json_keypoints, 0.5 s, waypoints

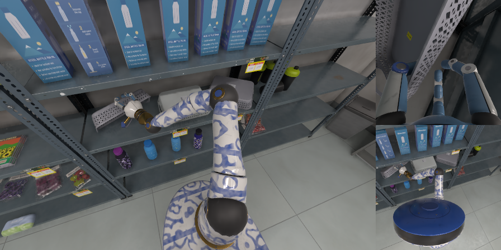R 678 263 591, 87 50 6, -4 -4 100, 21, tips 0 -25 146, 13 7 145, -13 7 145. Base. Camera 14 126 1062, 62 -21 -75, -32 -95 0
{"arm": {"points": [574.2, 202.9, 584.3, 679.0, 263.3, 570.7, 677.2, 261.8, 611.6], "thumb": [0.0, -25.5, 146.1], "index": [13.1, 7.5, 145.0], "middle": [-13.0, 7.4, 144.8]}, "base": [0.0, 0.0, 0.000]}

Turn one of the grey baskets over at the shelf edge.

{"arm": {"points": [571.6, 201.9, 590.5, 676.6, 262.6, 573.8, 674.2, 260.7, 622.5], "thumb": [0.0, -25.8, 147.0], "index": [17.8, 9.7, 146.7], "middle": [-18.4, 10.8, 146.7]}, "base": [-0.3, 0.3, -0.001]}
